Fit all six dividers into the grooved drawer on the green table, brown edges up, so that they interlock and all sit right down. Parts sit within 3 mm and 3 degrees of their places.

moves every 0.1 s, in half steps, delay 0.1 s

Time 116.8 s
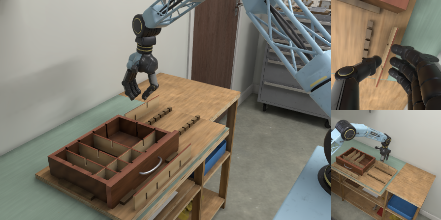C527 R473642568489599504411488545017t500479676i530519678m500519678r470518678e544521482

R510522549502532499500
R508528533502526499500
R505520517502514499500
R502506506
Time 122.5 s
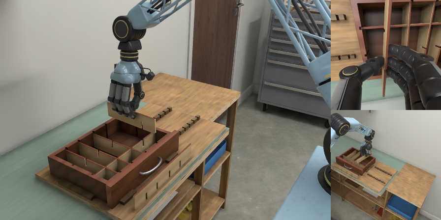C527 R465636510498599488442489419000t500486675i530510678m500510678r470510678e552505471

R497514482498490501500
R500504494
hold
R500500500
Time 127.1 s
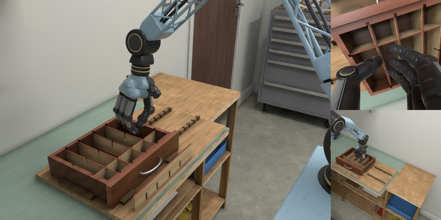C527 R474641497486599491416484448013t500481676i530517678m500517678r470517678e559495461

R530500462497536503500
R530500462497534505500
R530500462497534505500
R531500464499534504500
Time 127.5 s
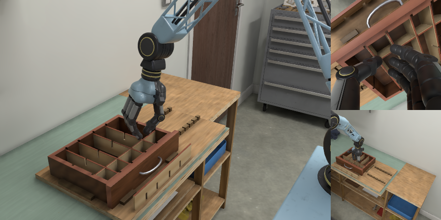C527 R480641489481598494406480472013t500480676i530517678m500517678r470517678e563489453

R530500462499534504500
R530500460499534504500
R530500462499534504500
R530500462499534504500
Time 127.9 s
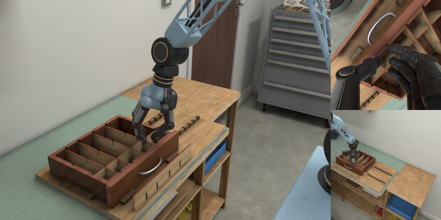C527 R487641481476597500403476498013t500480676i530517678m500517678r470517678e566483444

R530500462499534504500
R530500462501536504500
R530502460501536504500
R530504460501534504500
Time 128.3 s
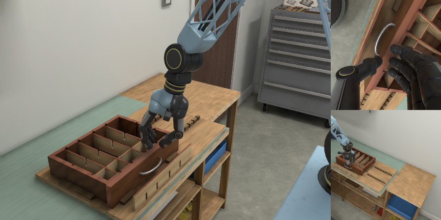C527 R493641472473596507407472524013t500480676i530517678m500517678r470517678e568479433

R530508462501534504500
R527512465501534504500
R521520471502530501500
R515524479502528501500
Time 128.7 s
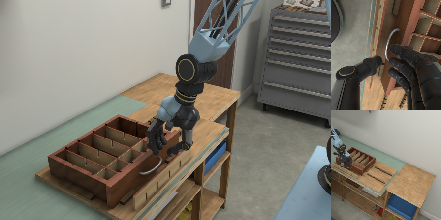C527 R499644465473595514416469545013t500480676i530517678m500517678r470517678e566477424

R511520486501520502500
hold
hold
hold
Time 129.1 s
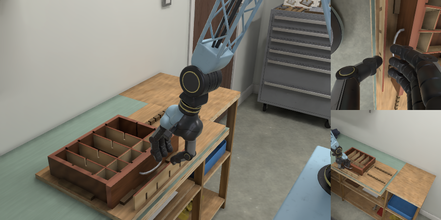C527 R500646464473595517421468553013t500480676i530517678m500517678r470517678e563477422

R498504499
R498522501
R498540501502502499500
R500538500
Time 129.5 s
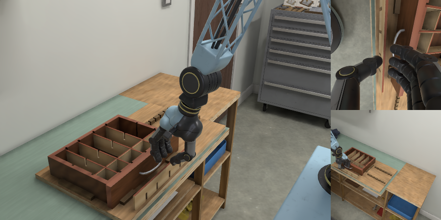C527 R500649464474595517421469552013t500480676i530517678m500517678r470517678e558480424

R499524498500500500500
R502512499
R502510499
R501506498
